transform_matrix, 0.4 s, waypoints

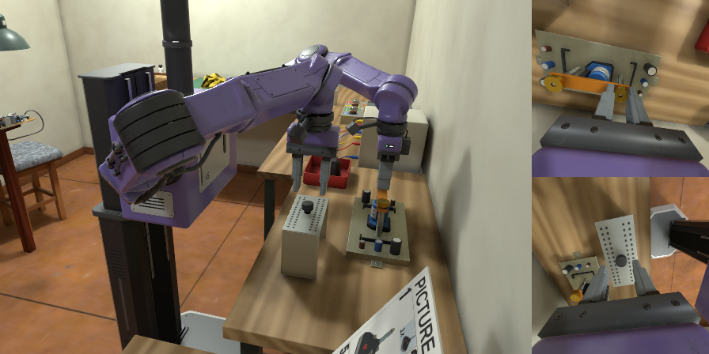R 387 -130 987, 0 -1 -100, -100 -1 0, 42. L 536 73 926, 0 0 -100, -1 100 0, 24. Base. Camera 492 -858 1329, -24 88 -41, 96 27 1
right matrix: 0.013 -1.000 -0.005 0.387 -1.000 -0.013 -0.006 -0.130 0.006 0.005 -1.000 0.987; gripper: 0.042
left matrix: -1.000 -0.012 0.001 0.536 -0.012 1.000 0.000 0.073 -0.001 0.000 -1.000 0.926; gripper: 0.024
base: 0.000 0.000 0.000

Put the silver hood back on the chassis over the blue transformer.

right matrix: 0.011 -1.000 -0.005 0.383 -1.000 -0.011 -0.005 -0.131 0.005 0.005 -1.000 0.951
left matrix: -0.999 -0.046 0.001 0.536 -0.046 0.999 0.000 0.073 -0.001 0.000 -1.000 0.927; gripper: 0.036
